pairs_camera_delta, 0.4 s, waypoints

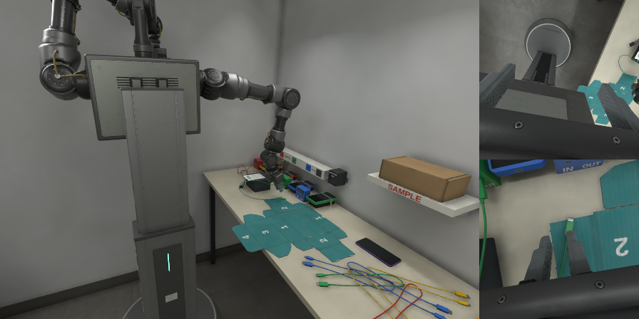R 221 162 1358, 34 81 48, 47 29 -83, 21. L -382 -371 1098, -3 95 32, 90 -11 42, 110. Base. Camera 653, 3 -95 -32

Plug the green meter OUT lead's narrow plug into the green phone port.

R: position x=+17 y=+0 z=+23 rotation rx=+0.0 ry=+5.0 rz=+2.2 | L: position x=+0 y=+0 z=+0 | base forward=+0 left=+0 turn_left=+0.0
